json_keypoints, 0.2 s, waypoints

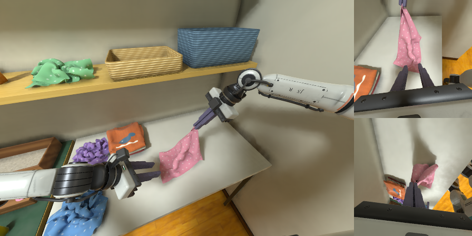R 503 -184 1012, 20 47 -86, -94 -14 -30, 3. L 395 25 915, 33 -60 -73, -89 -46 -3, 36. Base. Head -12 40. Camera 153 -18 1374, 75 -16 -64, -21 -98 0
{"right": {"points": [479.2, -240.3, 1115.3, 514.1, -182.2, 1015.7, 492.8, -185.4, 1008.9]}, "left": {"points": [355.5, 97.0, 1002.3, 370.1, 12.5, 913.8, 419.8, 38.1, 915.2]}, "base": [0.0, 0.0, 0.000], "head": [-0.208, 0.700]}

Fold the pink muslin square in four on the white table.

{"right": {"points": [477.7, -223.6, 1136.5, 515.4, -164.9, 1038.1, 492.3, -168.3, 1030.3]}, "left": {"points": [350.6, 87.8, 994.6, 369.6, -0.3, 910.6, 418.4, 27.1, 911.6]}, "base": [0.1, 0.0, 0.000]}
